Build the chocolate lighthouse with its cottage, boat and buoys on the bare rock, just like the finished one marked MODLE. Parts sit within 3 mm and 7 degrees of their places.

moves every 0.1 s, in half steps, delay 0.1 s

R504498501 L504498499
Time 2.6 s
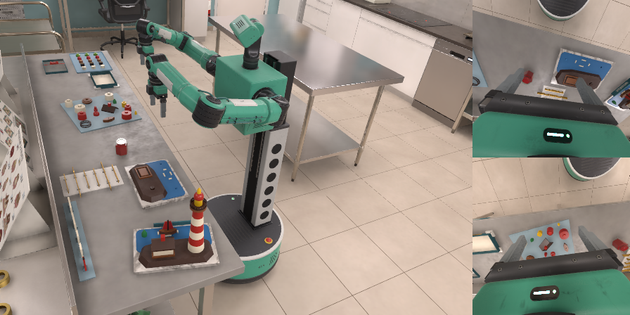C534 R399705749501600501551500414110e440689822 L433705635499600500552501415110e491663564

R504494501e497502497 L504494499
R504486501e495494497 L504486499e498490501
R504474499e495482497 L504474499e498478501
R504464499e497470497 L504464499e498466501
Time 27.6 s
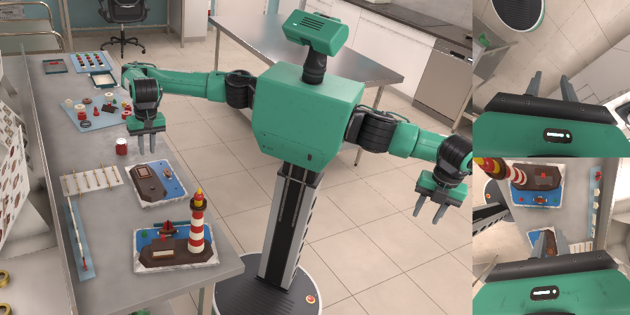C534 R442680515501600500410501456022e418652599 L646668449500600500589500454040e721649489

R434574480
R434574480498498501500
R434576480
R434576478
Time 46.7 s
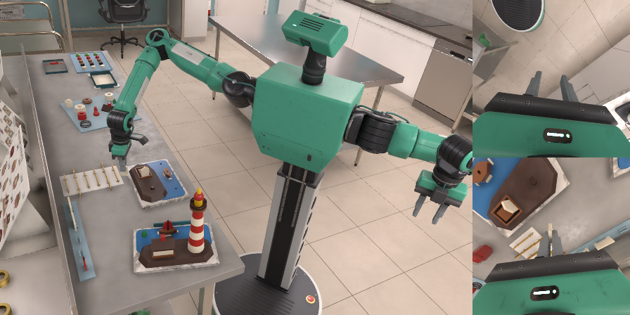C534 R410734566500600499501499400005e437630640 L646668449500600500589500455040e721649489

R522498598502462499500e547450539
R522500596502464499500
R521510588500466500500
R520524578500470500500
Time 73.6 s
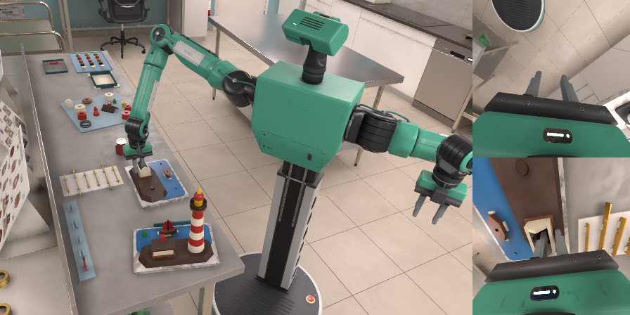C534 R418756592500600500411500454017e440628643 L646668449500600500589500454040e721648489

R500450500e524478521
R501434496e533474529
R499432485
R495448460
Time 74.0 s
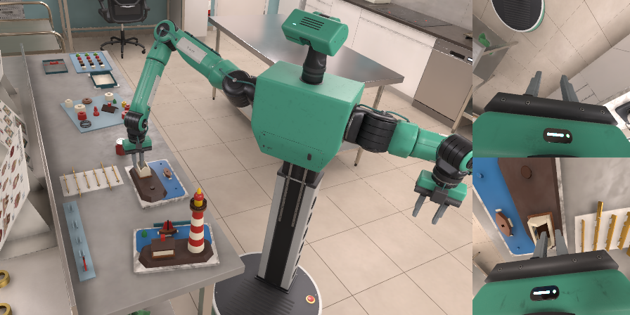C534 R418747591500600500411500454017e444624647 L646668449500600500589500454040e721648489

R490474432
R488494409
R484500396500500500503
R485502391
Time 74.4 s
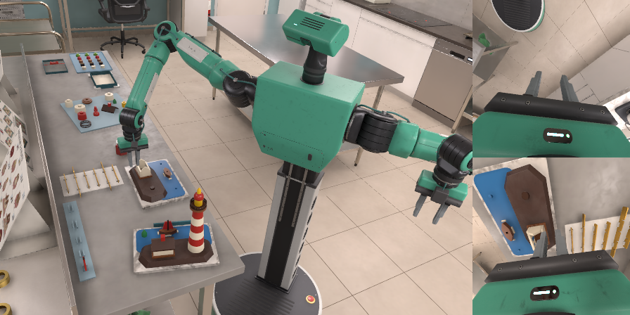C534 R416740578500600500411500454017e441627644 L646668449500600500589500454040e721649489

R485502393
R488500394
R487500393
R485500393
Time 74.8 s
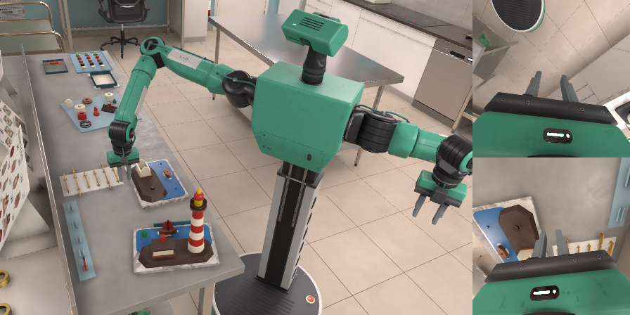C534 R412741553500600500411500454020e430641632 L646668449500600500589500454040e721649489

R485502391498500501503
R485502393
R487500393e474550410
R487500393
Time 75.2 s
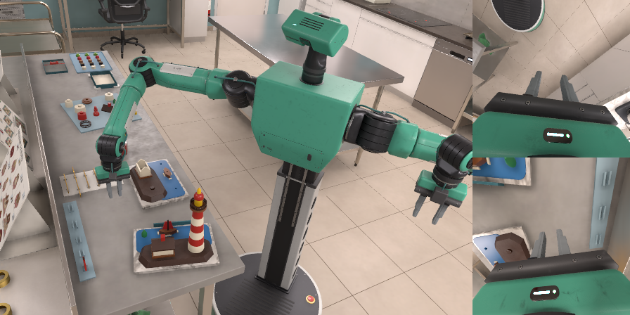C534 R408742529501600500411500454023e423655615 L646668449500600500589500454040e721649489

R485498393
R485502393
R485502393
R486502391
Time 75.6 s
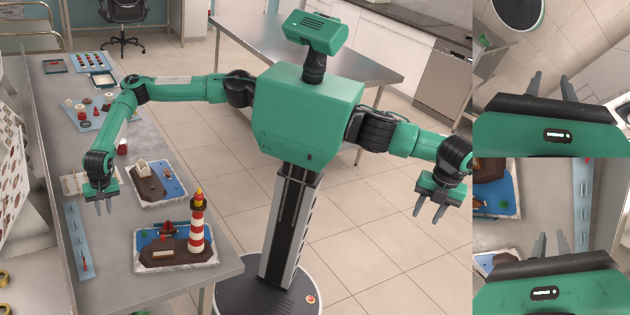C534 R405742506501600500411501454023e419664594 L646668449500600500589500454040e721648489

R488502394501500502500
R486504395
R486506401
R490508419
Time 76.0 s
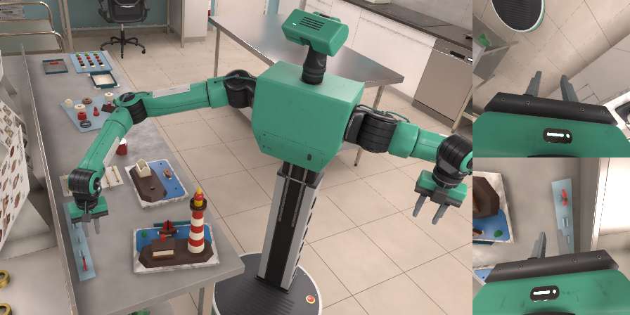C534 R401743482501600500411501454023e420671570 L646668449500600500589500454040e722648489

R493510441
R494518470
R497522491
R499516503
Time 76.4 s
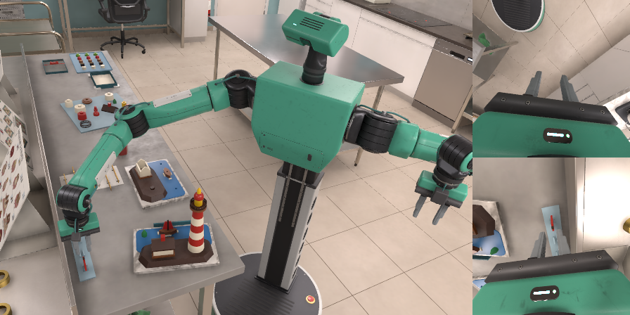C534 R399746467500600500411501454023e424674555 L646669448500600500589500454040e722648489

hold
hold
hold
hold
hold
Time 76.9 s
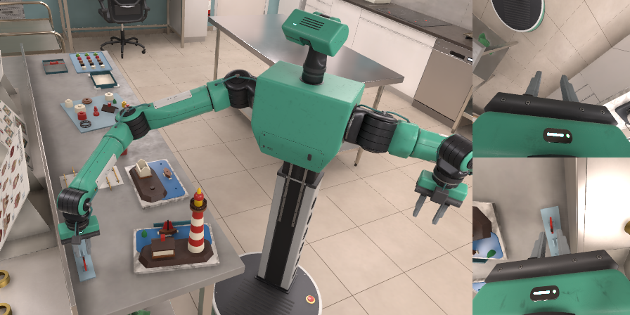C534 R399748467500600500411500454023e425675555 L646669449500600500589500454040e722648489

hold
R500514500
R499530498500502500500
R500538500
R498534501
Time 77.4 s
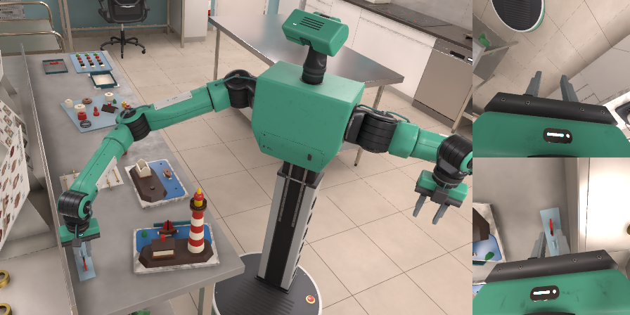C534 R399752467500600500411500455023e425677553 L646668449500600500589500454040e722648489

R501528502
R501520504
R501510502
hold
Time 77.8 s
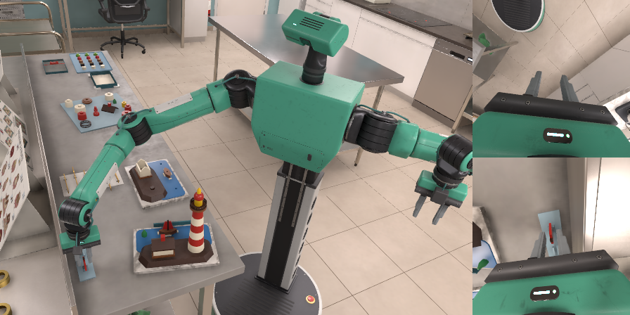C534 R399759467500600500411500455023e427680552 L646669449500600500589500454040e722648489

hold
R501496502500500500477
hold
hold
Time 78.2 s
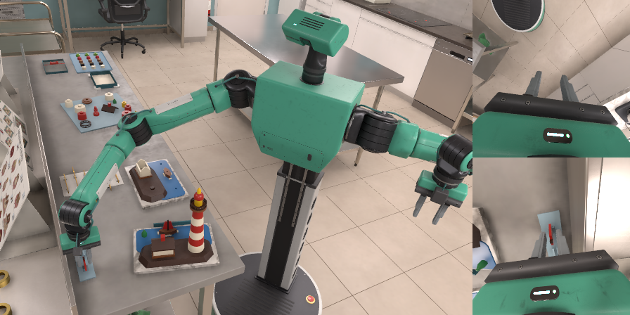C534 R399759467500600500411500455010e427680552 L646669449500600500589500454040e722648489

hold
hold
hold
R499476504
R499450504
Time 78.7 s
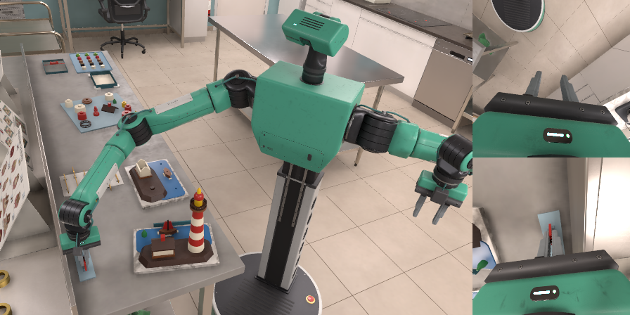C534 R399758467500600500411500455005e427680552 L646669449500600500589500454040e722648489

R499426503
R501412504
R503410508
R506424517
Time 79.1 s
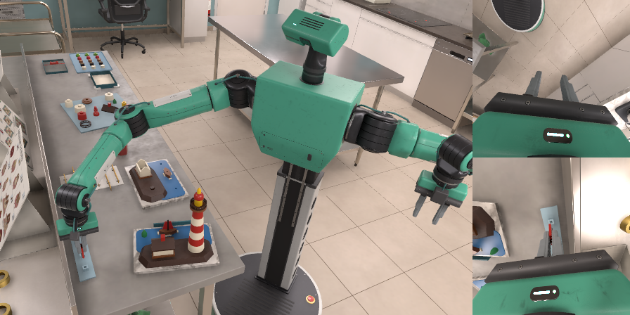C534 R399742467500600500411500455005e424674555 L646668449500600500589500454040e722648489

R513448538
R520472561
R527492582e483484582
R532498597
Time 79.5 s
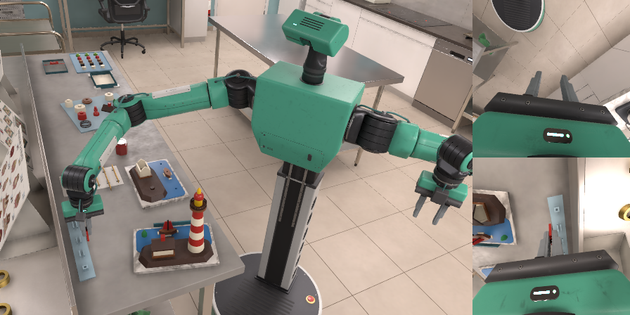C534 R402732477499600500411500455005e420669565 L646669448500600500589500454040e722648489

R536502602
R536504602
R536502602
R538502601
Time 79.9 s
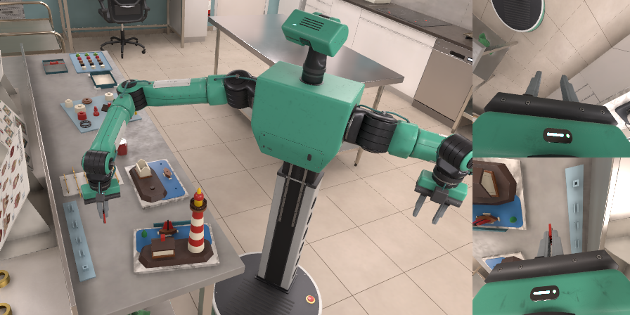C534 R410733498499600500411499455005e418664586 L646668449500600500589500454040e722649489

R538504601
R536504602
R536502602
R536502602
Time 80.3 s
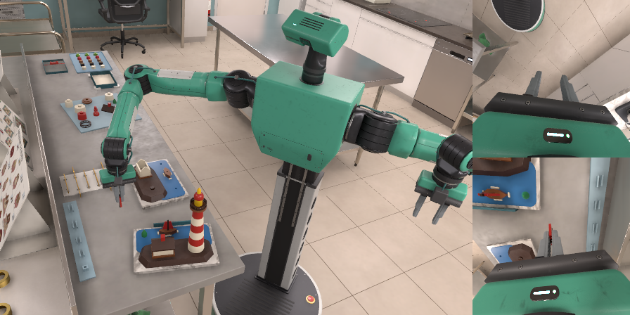C534 R418734520499600500411500455005e420658607 L646668449500600500589500454040e721649489

R536502602
R536502600
R536502602
R536502602
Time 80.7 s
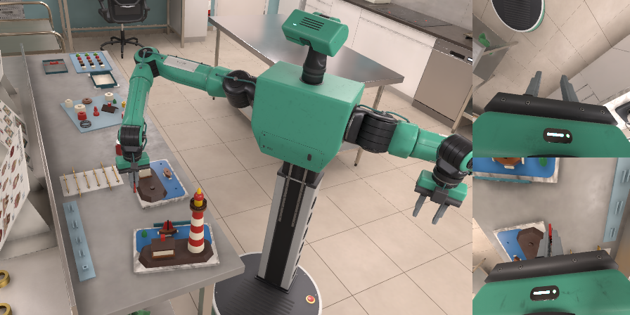C534 R426734542500600500411500455005e427646625 L646668449500600500589500454040e721649489

R536504602e546444569
R538504599499498498500
R538504599
R536506600
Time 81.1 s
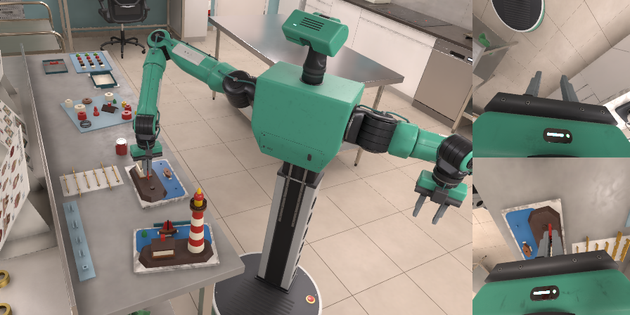C534 R434735564500600500411500454005e437633640 L646668449500600500589500454040e721649489

R536506600e558444546
R536508600
R535516598
R532526590
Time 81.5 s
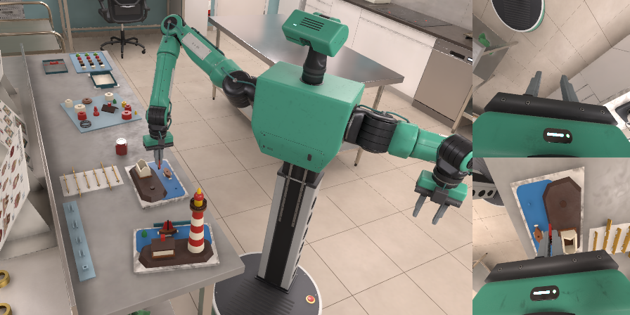C534 R442737585500600500411500454005e449620651 L646668449500600500589500454040e721649489

R527534573
R520538554e507500508
R510536528
R503528509
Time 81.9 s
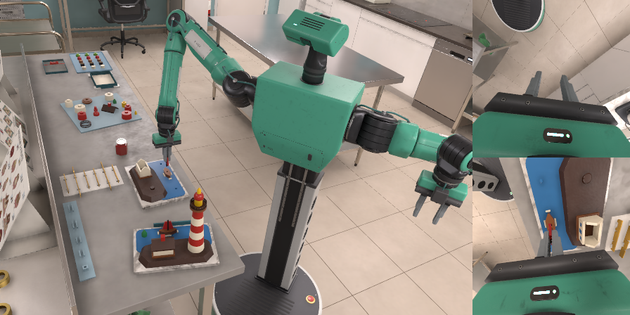C534 R448745599500600500411500454005e454615653 L646668449500600500589500454040e721649489

R501516502
hold
hold
hold
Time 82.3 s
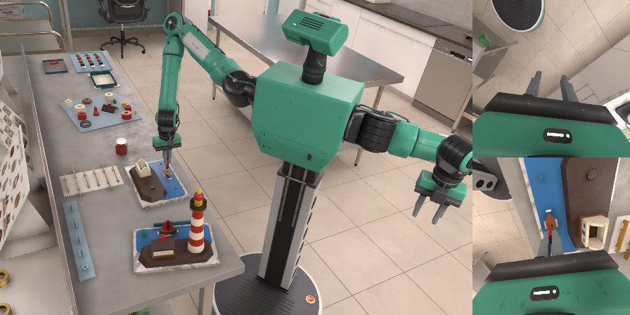C534 R447748600500600500411500454005e452618653 L646668449500600500589500454040e721648489

hold
hold
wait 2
R502508499
R502518499
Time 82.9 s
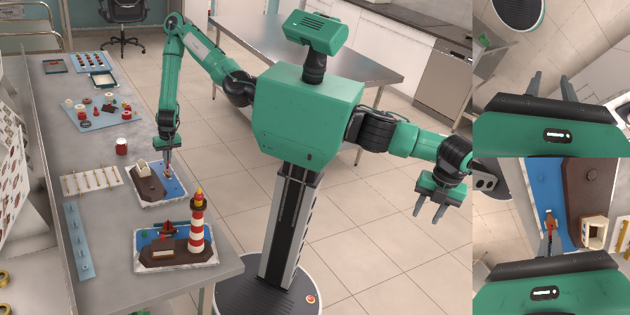C534 R447748600500600500411500454005e452617653 L646668449500600500589500454040e721648489

R500520500
R500518500
R501512502501500502500
hold
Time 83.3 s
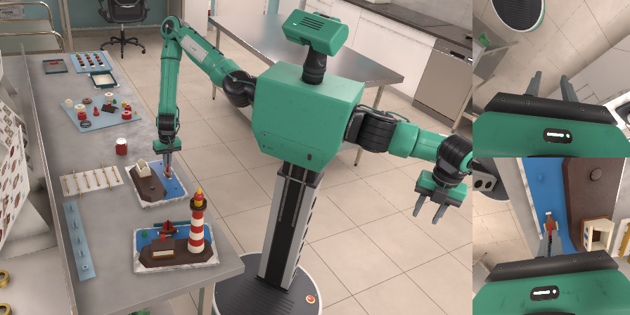C534 R448752599500600500411500454005e450621651 L646668449500600500589500454040e721648489

hold
hold
hold
R500502500
R500508500
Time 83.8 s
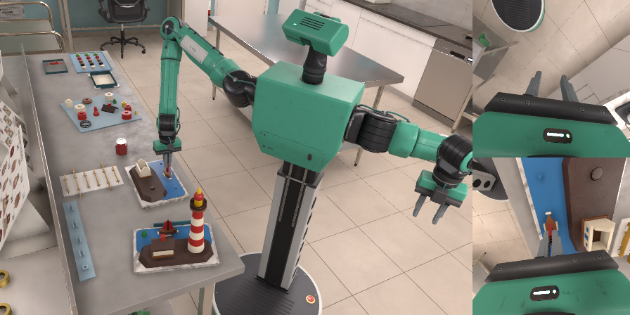C534 R448752599499600500411500454005e449621651 L646668449500600500589500454040e721648489

R501510502
R503508501
hold
hold
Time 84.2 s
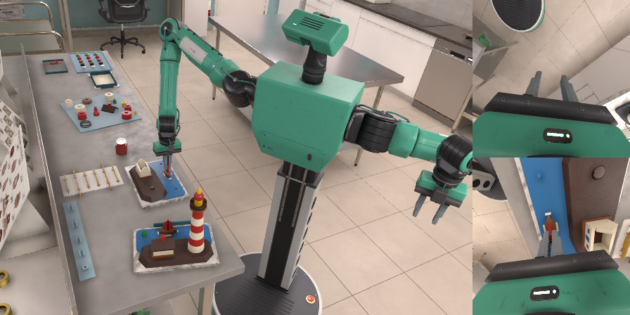C534 R448754600499600501411500454005e448623651 L646668449500600500589500454040e721648489

hold
R500502500499500498512
hold
hold
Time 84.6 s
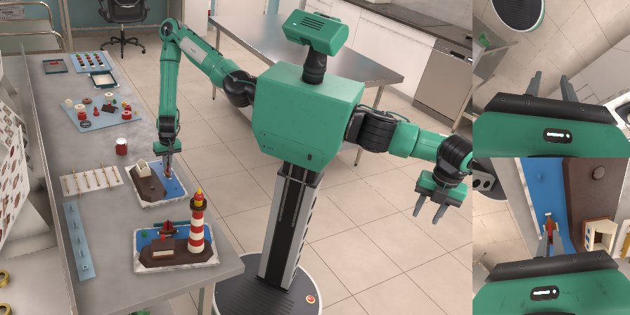C534 R447754599500600500411500454017e448623651 L646668449500600500589500454040e721648489

hold
hold
hold
R503476501
R501452502500498500500
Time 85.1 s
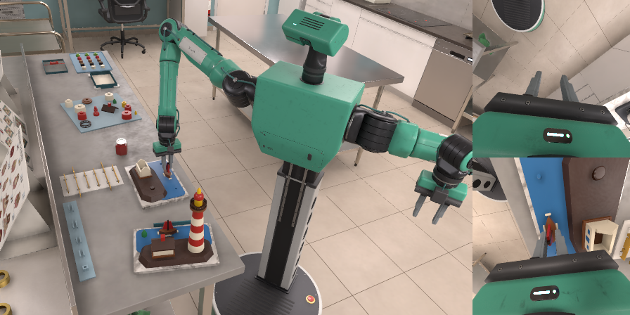C534 R447754599500600500411500454017e448623650 L646668449500600500589500454040e721648489

R497440499500494500500
R493440492498488501503
R489452485500478500500e518470502
R485462482500468500500e510480499
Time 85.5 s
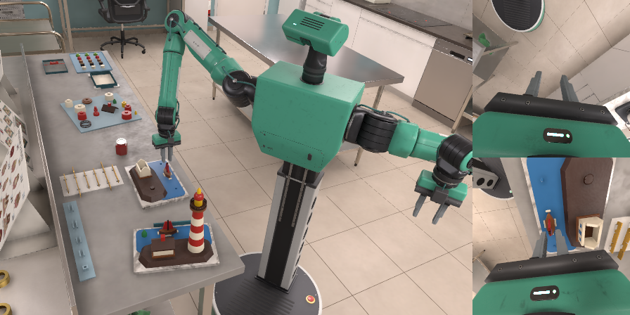C534 R447743598500600500413500450020e454614652 L646668449500600500589500454040e721648489

R482470479500462500500
R482472477500462500504
R482472477498464501500
R480470477498462501500
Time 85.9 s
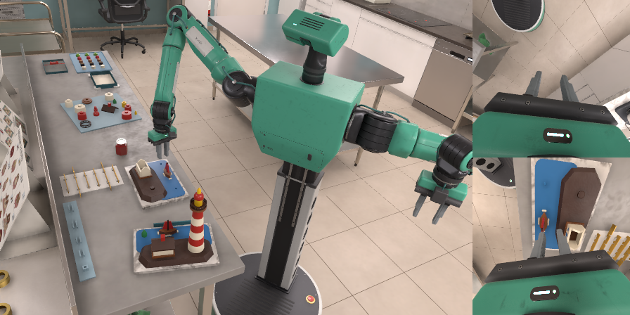C534 R443735593500600500429500429024e455610651 L646668449500600500589500454040e721649489

R482472477500462500500
R482472477501462502504
R482470477501462502500
R482470477500464500500
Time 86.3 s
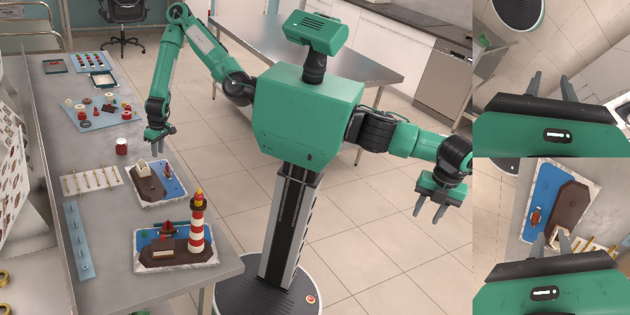C534 R439729588500600500453500412028e454608650 L646668449500600500589500454040e721649489

R482472479500464500500
R482472479498464501505e501504502
R482470477498464501500e499508504
R480470477500462500500
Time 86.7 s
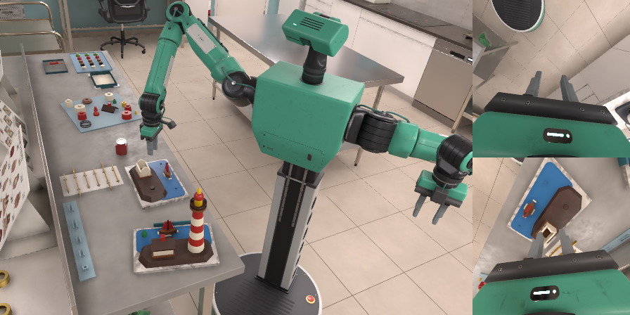C534 R434723582500600500479500402033e454607649 L646668449500600500589500454040e721649489

R482472477500462500500
R482472477500464500500
R482470477500464500500
R482470477498462501500
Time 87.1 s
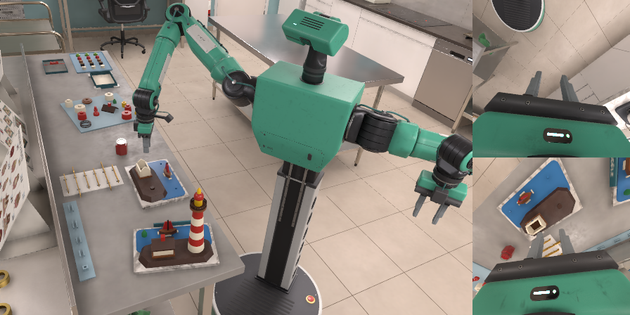C534 R430716577500600500508500400033e453609649 L646668449500600500589500454040e721648489

R482470477498462501500
R482470479500462500500
R482472479500464500500
R482472477500464500500
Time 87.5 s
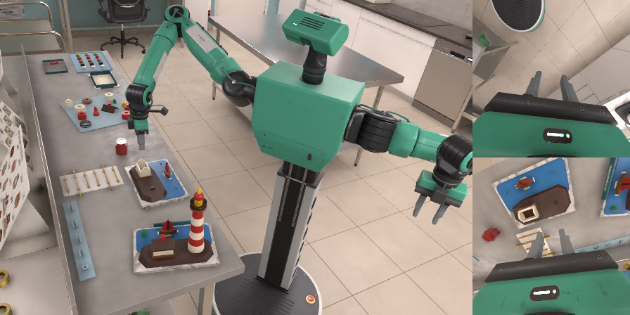C534 R426710571500600500536500407033e451610648 L646668449500600500589500454040e721648489

R480472479501466502500
R485476482501470502500
R492484490498482501500
hold
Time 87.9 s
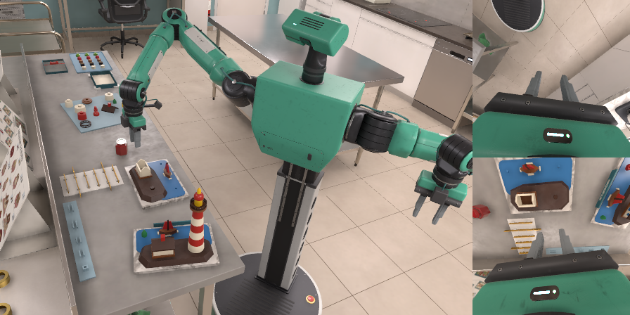C534 R422704566500600500559500419033e448613647 L646668449500600500589500454040e721648489

R501498502500498500500
hold
hold
hold
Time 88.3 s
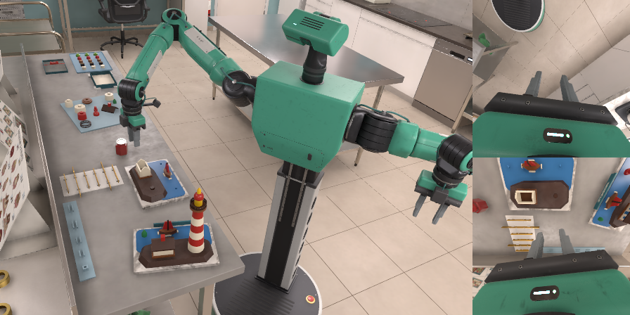C534 R421704566500600500561500421033e448613647 L646668449500600500589500454040e721648489

B498496499
B495490498
B491483496
B488476495
